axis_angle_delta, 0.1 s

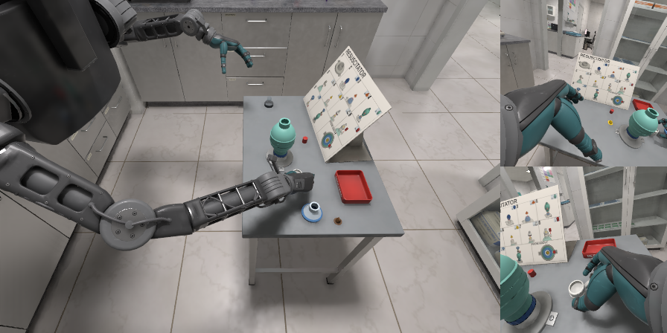R 653 89 61, -9 70 -71, 99 13 0, 33, tips 15 14 125, 15 80 125, 7 44 74, -10 40 66. L 362 423 251, 46 -52 -72, -75 -66 0, 96, tips 15 13 123, 21 -104 125, 4 -106 125, -12 -107 122. Base. Camera 587 -448 748, -12 61 -78, 98 20 0

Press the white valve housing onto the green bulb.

right position: -0.1 1.1 -1.1; rotation: -0.50 -0.73 -0.46 0.1; thumb: 0.0 0.0 0.0; index: 0.0 0.0 0.0; middle: 0.0 0.0 0.0; ring: 0.0 0.0 0.0
left position: 0.0 0.0 0.0; thumb: 0.0 0.1 0.0; index: 0.0 -0.3 -0.1; middle: 0.0 0.0 0.0; ring: 0.0 0.0 0.0
base: 0.0 0.0 0.0
